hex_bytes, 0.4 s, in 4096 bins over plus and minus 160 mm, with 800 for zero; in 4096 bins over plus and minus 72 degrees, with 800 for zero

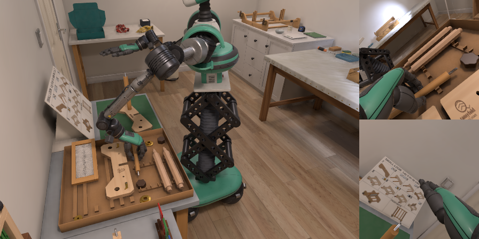R -315 472 1268, -45 88 -14, -84 -47 -27, 29, tips 56 104 74, 27 143 97, 5 153 102, -18 145 98, -39 121 88. L -190 728 824, 2 100 -4, -98 1 -21, 12, tips 15 -33 124, 21 -60 125, 4 -60 124, -13 -60 122, -28 -58 109. Base. Camera 750, 0 54 84, 100 0 0

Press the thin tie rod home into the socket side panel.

88477E8A980183E78CB208008008008008008008008008008008008008008008008198006907D280C82DFFF800800800800800800800800800800800800800800800800800800
